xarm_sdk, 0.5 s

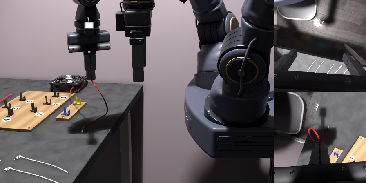R 447 52 169, 0 -1 -100, 95 32 0, 1. L 295 305 254, 0 0 -100, 0 100 0, 110. Camera 254 1050 442, 6 -95 -31, -100 -6 -2
right.set_servo_cartesian([447.3, 52.1, 168.7, -179.7, 0.4, 108.4])
right.set_gripper_position(7)
left.set_servo_cartesian([295.3, 305.5, 254.1, -180.0, -0.1, -180.0])
left.set_gripper_position(850)

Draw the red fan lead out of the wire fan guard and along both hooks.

right.set_servo_cartesian([441.6, 66.8, 154.4, -179.9, 0.3, 108.4])
right.set_gripper_position(12)
left.set_servo_cartesian([295.3, 305.4, 254.0, -180.0, 0.0, -180.0])
